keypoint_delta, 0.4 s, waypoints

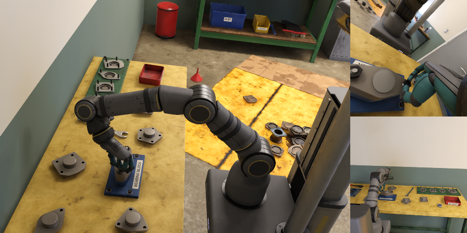R -81 765 764, 3 100 -2, 85 -3 -53, 6, tips 14 27 91, 15 52 92, 6 38 52. Base. Camera 836, 6 58 81, 99 -11 0

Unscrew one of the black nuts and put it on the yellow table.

R491481496506499499494499502t500510495i503487493m500500500 B500500500
